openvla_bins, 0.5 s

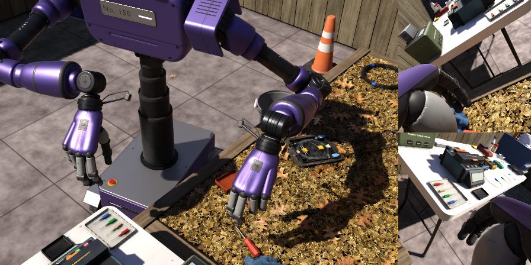R -371 145 1846, 13 77 63, -29 64 -72, 85, tips 26 20 218, 41 130 220, 11 132 219, -17 70 116, -37 68 104. L 165 274 1788, 0 76 65, 51 -56 66, 84, tips 27 -21 218, 41 -130 220, 11 -132 219, -17 -70 116, -37 -68 105. Camera 2066, 0 -77 -63

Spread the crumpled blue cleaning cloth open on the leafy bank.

164 108 144 129 124 106 81 128 143 128 128 123 128 128 122 128 128 128 128 128 128 128 155 150 99 126 133 131 76 128 114 128 128 135 128 128 136 128 128 128 128 128 128 128
